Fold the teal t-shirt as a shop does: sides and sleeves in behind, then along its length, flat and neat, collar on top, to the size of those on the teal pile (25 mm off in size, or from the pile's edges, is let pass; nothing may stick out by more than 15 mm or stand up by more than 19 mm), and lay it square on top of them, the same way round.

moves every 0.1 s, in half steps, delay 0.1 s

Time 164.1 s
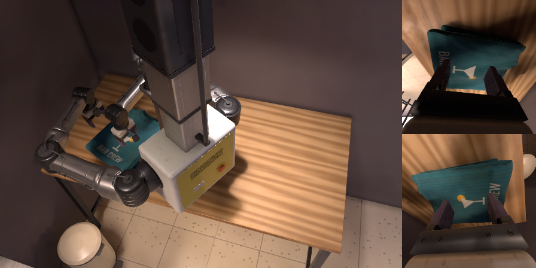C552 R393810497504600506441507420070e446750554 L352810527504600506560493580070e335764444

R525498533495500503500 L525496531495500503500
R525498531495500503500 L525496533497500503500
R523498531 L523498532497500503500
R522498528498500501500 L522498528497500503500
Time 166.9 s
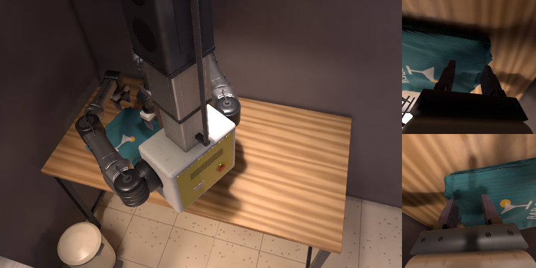C552 R419823526500600500440500420049e484760572 L376822559500600500560500580052e368769479

R508540508e504516499 L507540512
R506540508500500500497 L506540508502500500497
R505538505 L505540505
R504538501500500500497 L503540503500500500497
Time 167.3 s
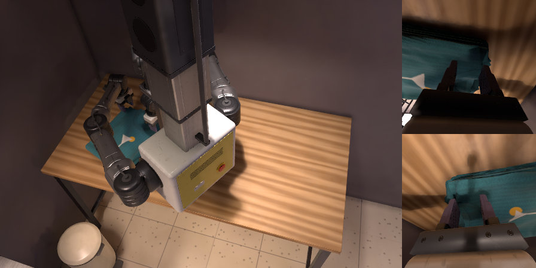C552 R420831528500600500440500420043e485763572 L378829562500600500560500580046e372772481

R502532500 L501532502
R500526500500500500497 L500526502500500500497
R498518500 L500518500
R500512500500500500497 L500512500500500500497
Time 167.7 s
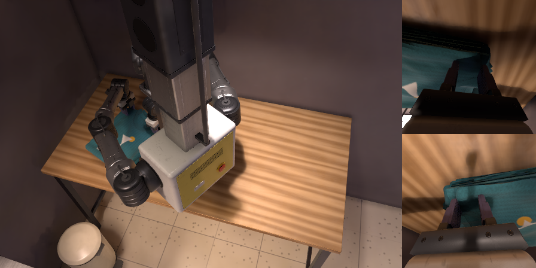C552 R421838528501600500440500420037e485767572 L378837562500600500560500580040e375777482

hold
R500502500500500500497 L500500500500500500497
L500500500
R500500500500500500497 L500500500500500500497
